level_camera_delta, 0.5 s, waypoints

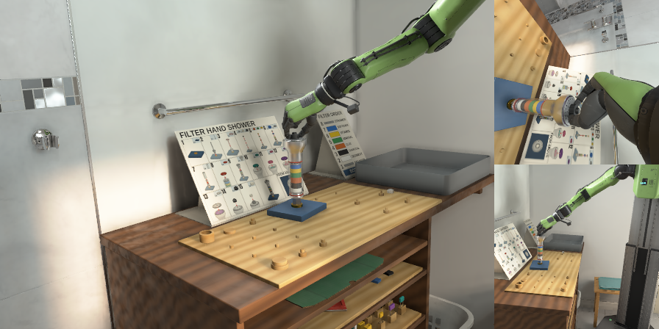R 125 184 1238, -17 74 65, -97 0 -25, 11, tips 15 28 124, 15 64 125, 7 44 73, -10 41 65. Base. Camera 427, -1 21 98, 100 6 0

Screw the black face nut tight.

R499500502492545500489t501508498i502490497m500500494r500500494 B500500500
